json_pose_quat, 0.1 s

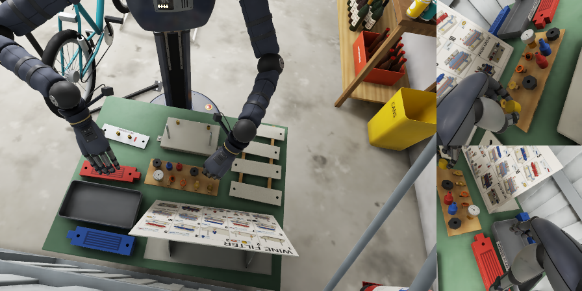R 491 -279 952, 0 0 -100, 94 34 0, 96, tips 15 -12 123, 21 106 124, 4 106 125, -13 107 122, -28 104 102. L 576 50 855, 0 0 -100, -51 86 0, 7, tips 15 -32 124, 15 -64 125, 6 -44 68, -9 -40 60, -21 -40 54. Camera 892 -66 1751, -41 16 -90, 21 97 8
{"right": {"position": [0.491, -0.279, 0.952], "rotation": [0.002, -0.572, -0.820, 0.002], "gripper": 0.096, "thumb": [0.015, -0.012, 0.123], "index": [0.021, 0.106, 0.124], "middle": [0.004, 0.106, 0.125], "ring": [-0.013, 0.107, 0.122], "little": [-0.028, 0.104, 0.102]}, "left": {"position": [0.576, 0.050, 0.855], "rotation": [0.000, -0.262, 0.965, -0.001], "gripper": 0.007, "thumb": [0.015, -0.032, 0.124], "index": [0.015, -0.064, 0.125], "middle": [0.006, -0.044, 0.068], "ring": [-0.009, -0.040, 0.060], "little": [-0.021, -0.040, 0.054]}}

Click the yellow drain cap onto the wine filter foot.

{"right": {"position": [0.490, -0.278, 0.952]}, "left": {"position": [0.564, 0.051, 0.901], "rotation": [0.000, -0.283, 0.959, -0.001], "gripper": 0.000, "thumb": [0.017, -0.049, 0.118], "index": [0.018, -0.047, 0.119], "middle": [0.006, -0.044, 0.065], "ring": [-0.009, -0.041, 0.057], "little": [-0.021, -0.041, 0.053]}}
